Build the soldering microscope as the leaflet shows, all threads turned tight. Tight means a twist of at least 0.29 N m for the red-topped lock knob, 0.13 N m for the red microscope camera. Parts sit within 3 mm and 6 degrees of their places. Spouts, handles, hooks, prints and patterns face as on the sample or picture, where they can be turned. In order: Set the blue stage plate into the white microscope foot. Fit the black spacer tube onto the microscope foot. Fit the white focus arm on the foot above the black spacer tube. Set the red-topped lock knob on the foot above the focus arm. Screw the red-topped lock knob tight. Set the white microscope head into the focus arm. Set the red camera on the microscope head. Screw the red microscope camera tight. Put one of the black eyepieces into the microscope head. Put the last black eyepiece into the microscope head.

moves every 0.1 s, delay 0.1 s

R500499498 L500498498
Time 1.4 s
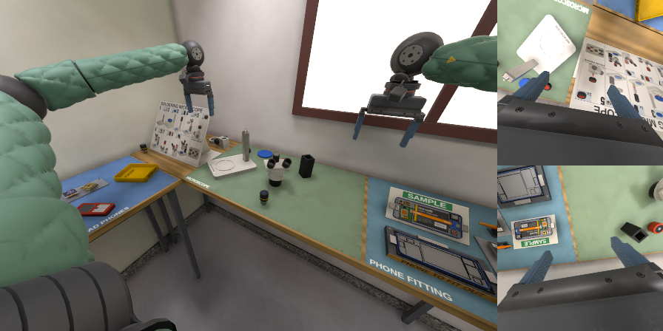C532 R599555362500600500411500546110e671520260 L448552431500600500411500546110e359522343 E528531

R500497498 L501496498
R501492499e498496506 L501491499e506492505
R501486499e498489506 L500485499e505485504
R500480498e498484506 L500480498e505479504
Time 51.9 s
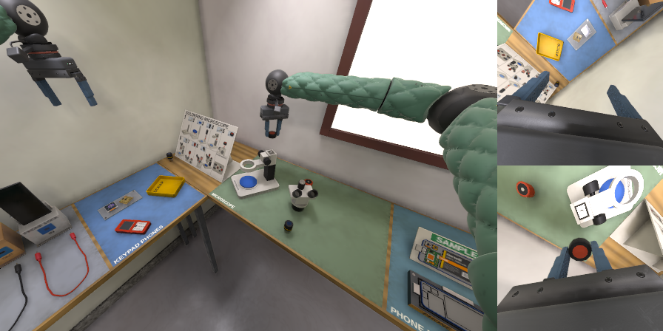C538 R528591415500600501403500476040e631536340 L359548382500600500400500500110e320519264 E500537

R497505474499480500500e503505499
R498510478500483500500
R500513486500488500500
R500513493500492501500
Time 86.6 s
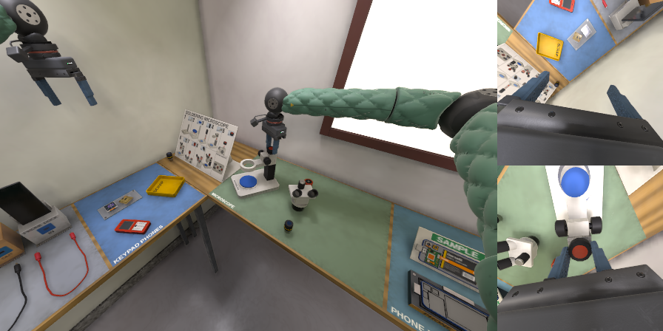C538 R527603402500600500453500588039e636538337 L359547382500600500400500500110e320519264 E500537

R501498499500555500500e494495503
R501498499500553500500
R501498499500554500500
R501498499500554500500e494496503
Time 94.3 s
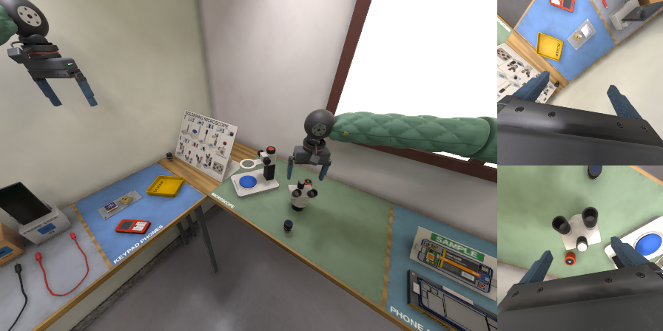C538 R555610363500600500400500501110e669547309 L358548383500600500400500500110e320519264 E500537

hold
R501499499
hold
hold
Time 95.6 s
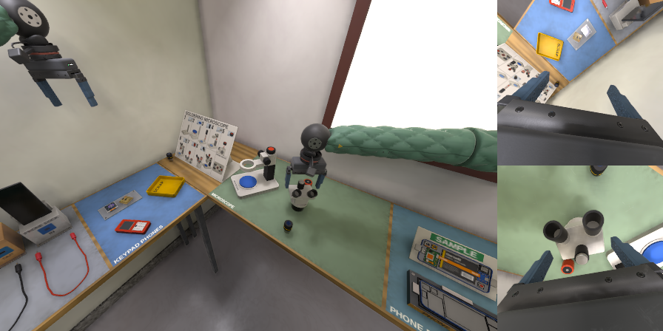C538 R555622363500600500400500501110e669552310 L358548383500600500400500500110e320519264 E500537

R501517499e496506505
R501514499
R501509499
R501503499
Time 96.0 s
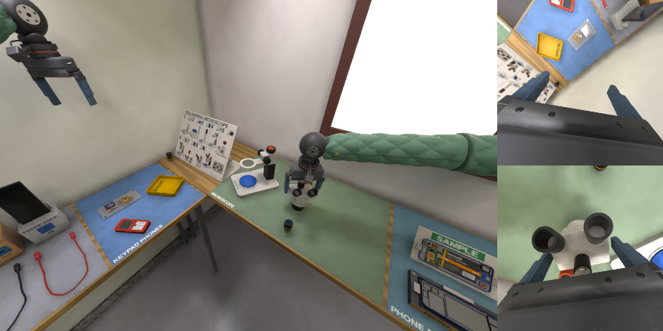C538 R555628363500600500400500501110e668554311 L358547383500600500400500500110e320518264 E500537

hold
hold
R500499499500500500474
hold
hold
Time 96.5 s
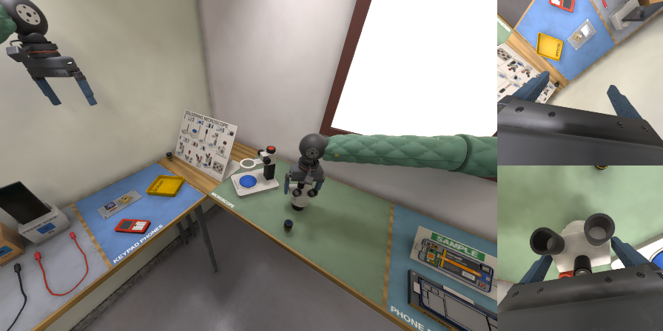C538 R555629363500600500400500501110e668554311 L358547383500600500400500500110e320518264 E500537

hold
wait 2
R501496499
R501491499
R497481499500503500500
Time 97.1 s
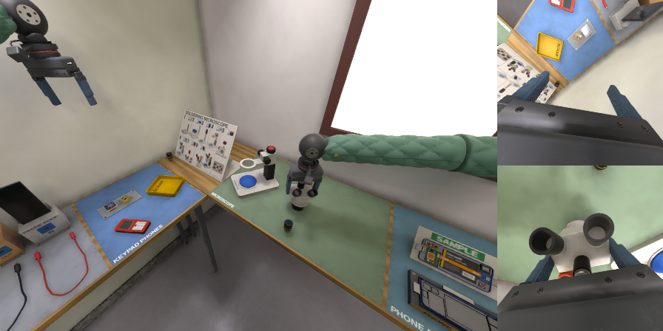C538 R555629363500600500400500501094e668554311 L358547383500600500400500500110e320518264 E500537

R492471499500507500500
R482465499500512500500
R473465499500516500500e480483522
R467468500500517500500
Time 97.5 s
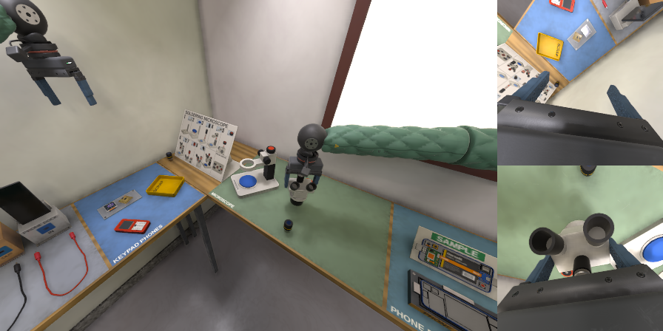C538 R550619363500600500401500511094e666550314 L358547382500600500400500500110e319518264 E500537

R466472501500516500500
R468476501500514500500
R469476502500514501500
R470477505501514501500e471487523
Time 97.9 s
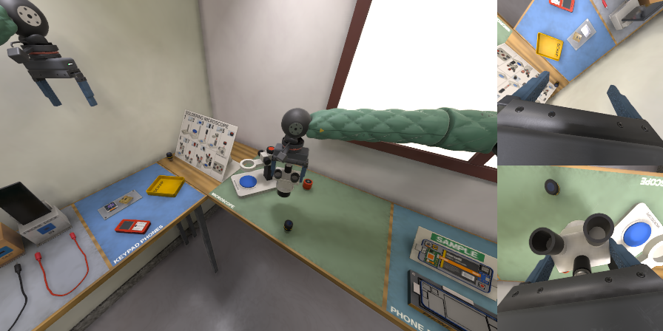C538 R538609364501600500405501532094e656544324 L358548383500600500400500500110e320519264 E500537

R470476508501514500500e470485523
R472476511500514500500e471487521
R475476515500514501500e471489519
R479477518500513500500
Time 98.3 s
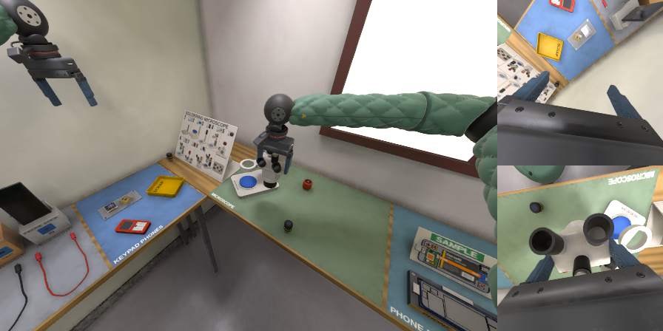C538 R522599367500600500416500554094e644538332 L358548382500600500400500500110e320519264 E500537

R480477520500513500500
R482477524500513501500
R483477528501515501500
R482480532501518500500
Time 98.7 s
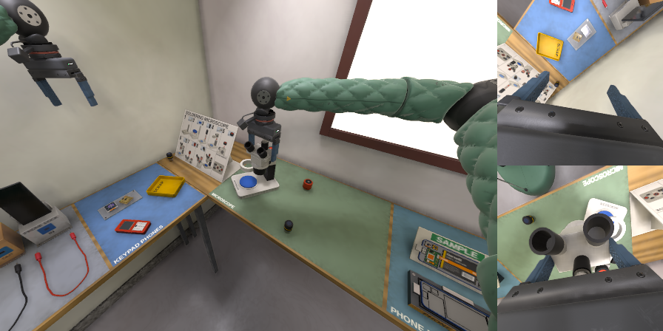C538 R513589377500600500429500570094e634533338 L359548382500600500400500500110e320519264 E500537

R481485535500521500500e467491516
R485500530500522500500
R490514521501520500500
R496520511501514500500
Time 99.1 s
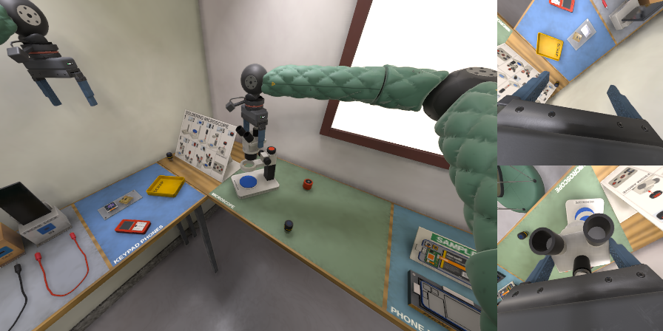C538 R505585391500600499453501588094e623529343 L359548382500600500400500500110e320519264 E500537

R500518503500509501500
R501510499
R501503498
hold
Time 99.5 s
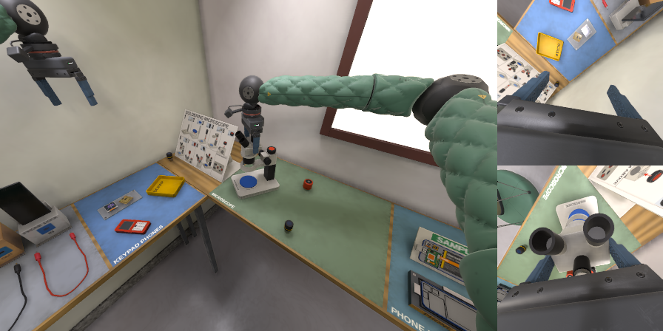C538 R504593394500600500467500594094e621532344 L359547382500600500400500500110e320518263 E500537

hold
hold
hold
hold
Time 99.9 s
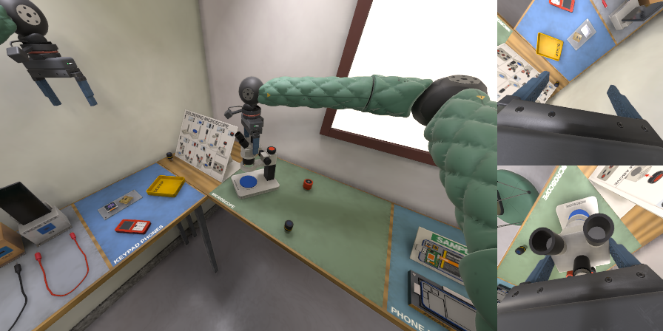C538 R504594394500600500466500594094e621533345 L359547382500600500400500500110e320519264 E500537

hold
R501499499
R501501499
R501503499
R501505499
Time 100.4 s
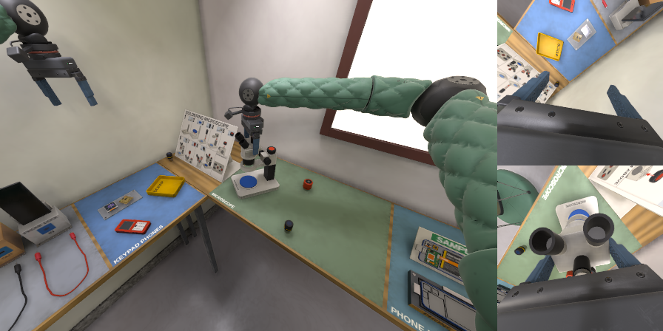C538 R504595394500600500466500594094e621533345 L359547382500600500400500500110e320519264 E500537

R501506499
R501507498
R501510498
R501512499
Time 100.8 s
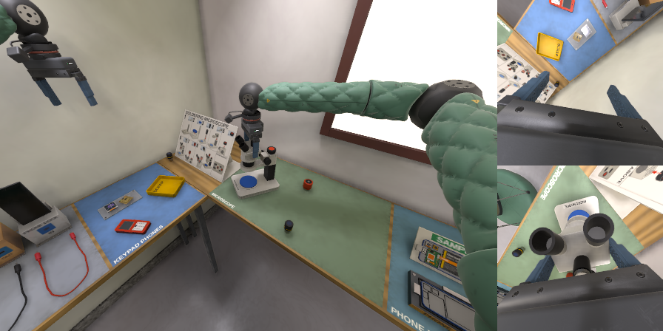C538 R504599394500600500466500594094e621535345 L359547382500600500400500500110e320519264 E500537

R501512499
R501511499
R501507499
R501503499e492502504
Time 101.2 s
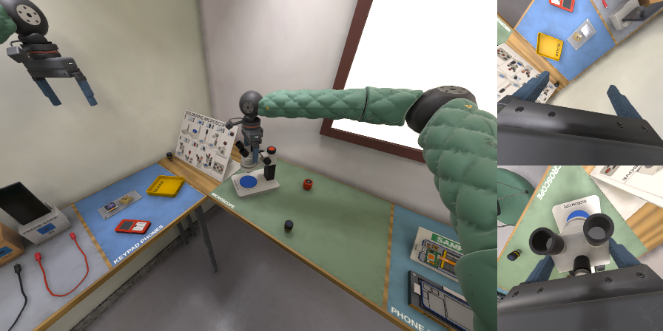C538 R504605394500600500466500594094e621538346 L359547382500600500400500500110e320518263 E500537

R501501498
hold
hold
hold
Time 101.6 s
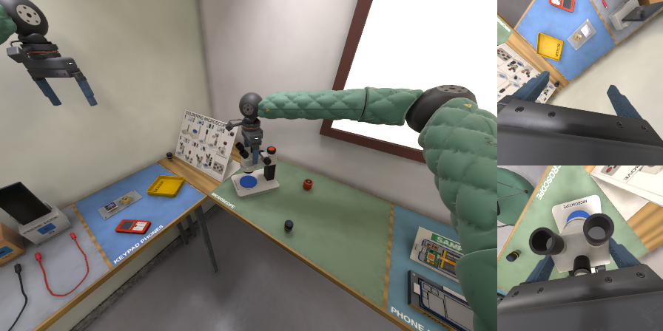C538 R504606394500600500466500594094e621538346 L359547382500600500400500500110e320519264 E500537

R501498499
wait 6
R501497499
R501497499500500500516
R501498499
hold
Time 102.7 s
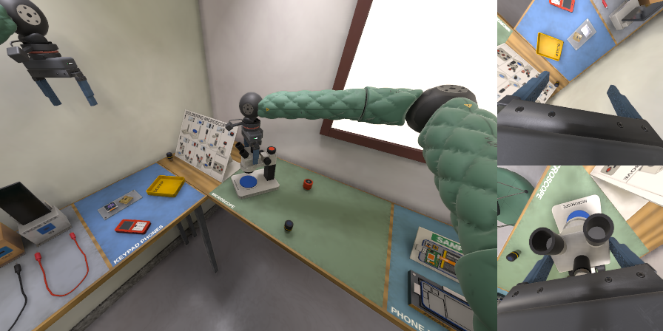C538 R504605394500600500466500594109e621538346 L359547382500600500400500500110e320518264 E500537

hold
L501498499500500500460
L502500500500500500460
R501497499 L503502502500500500460
R501488499 L505508506
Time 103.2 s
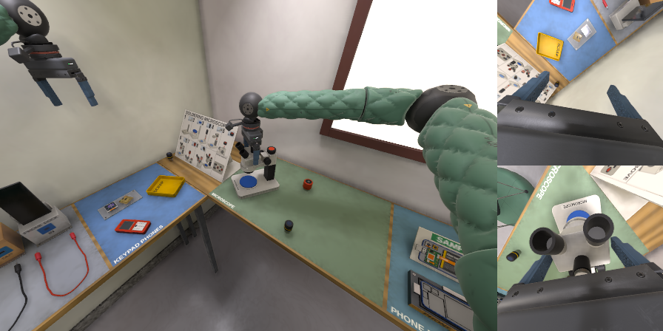C538 R504605394500600500466500594110e621538346 L359548383500600500400500500099e320519264 E500537

R501477499 L508516512500500500460
R501468499 L510526518
R501461499 L512534524e512497528
R509463498 L514538528501501500500e514497532
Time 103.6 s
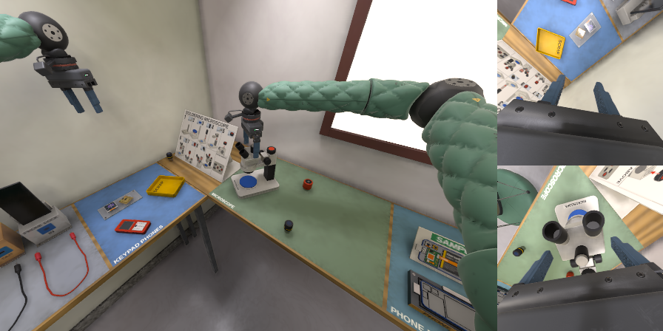C538 R504597394500600500466500594110e621534345 L362556388500600499400500500055e322519269 E500537

R521468496 L516540530e516499535
R535481495501499500500 L516541529e517502537
R546493494500498500460 L516542530e519504540
R549502494500497500460 L517541530501501501500e520506541
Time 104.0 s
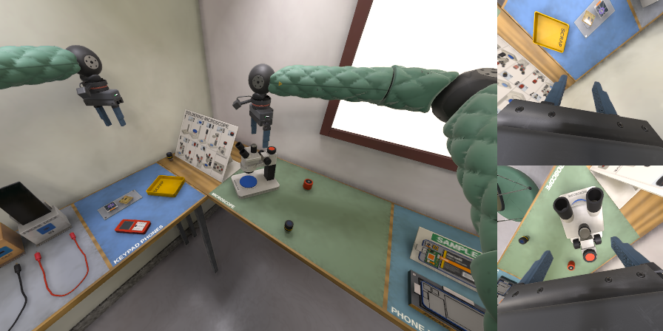C538 R512584393500600500466500594110e628529340 L367574401500600500400500501048e327518280 E500537

R547505495500498500460 L516541530e521509541
R544507494500498500463 L514543531500501500500e523511542
R542507494 L514543531e525513543
R543509495500498500500 L515542530e526514541
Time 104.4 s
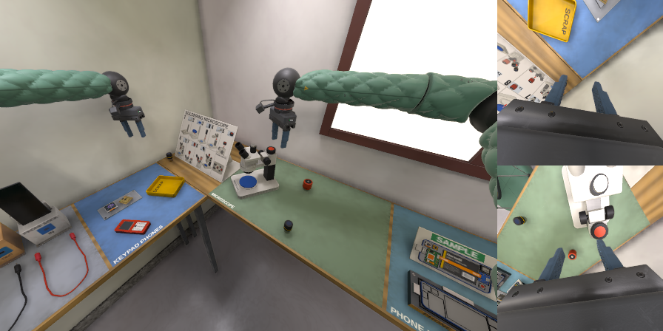C538 R534587391500600500462499593060e643532331 L374596417500600499400500502048e334521295 E500537

R547513494500498500500 L516542530e528517542
R549519494500498500500 L516541530501501500500e526529542
R550524494500498500500 L516541531e526536541
R545532494500498499500 L514540528e528532539
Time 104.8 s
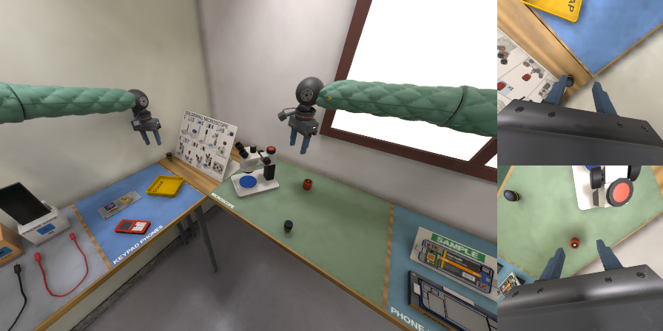C538 R551593389500600501460499592060e658537320 L379612429500600499400500503048e342528310 E500537

R539538496500497499500 L513535526e530525536
R530544496500497500500 L510528520e527520530
R522547497500498500500 L507520514
R513547497500498500500e500520502 L504510508
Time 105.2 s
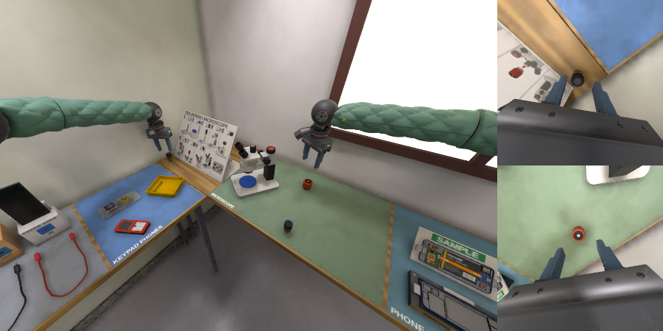C538 R568613388500600500456500590060e667545310 L384629441500600499400500503048e351538321 E500537

R506543498 L503505503
R502534499500499500500 L500500501
R501524499
R500514499 L500498499
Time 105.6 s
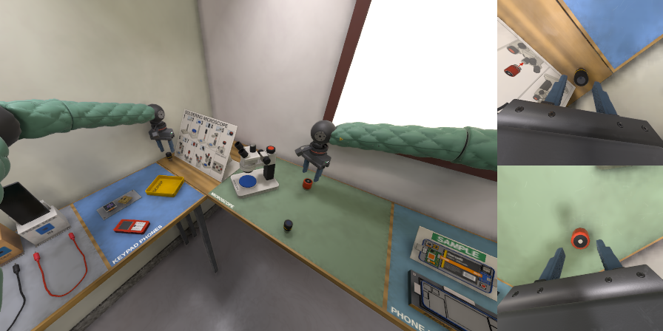C538 R571629388500600500454500589060e669552309 L385631443500600500400500503048e353540324 E500537

R500507499
R500501499501499500500
hold
R500498499500500500500
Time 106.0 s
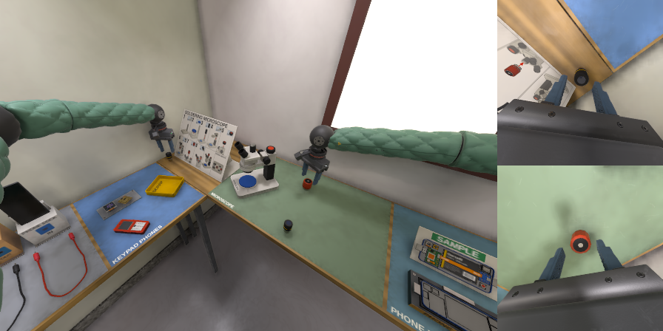C538 R571633388500600500453500589060e669554309 L385631443500600500400500503048e353540324 E500537

hold
hold
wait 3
L500497498
L500496497
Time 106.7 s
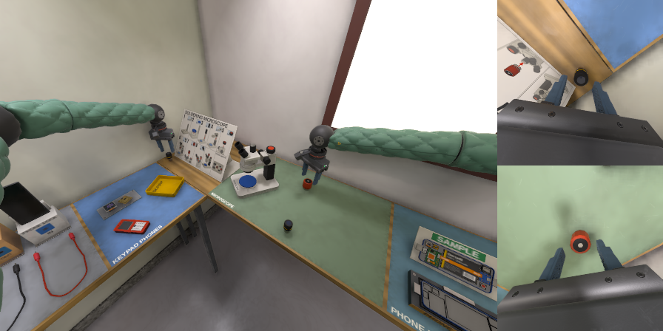C538 R571633388500600500453500588060e669554309 L385631443500600500400500503048e353540324 E500537

hold
hold
hold
R500502499e495499507 Le509502509
R500505499
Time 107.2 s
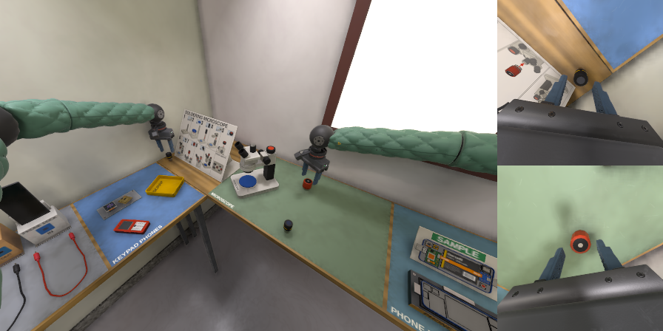C538 R571633388500600500453500589060e669554309 L385631443500600500400500503048e353539324 E500537

R500511499
R500517499
R500517500
R500515499
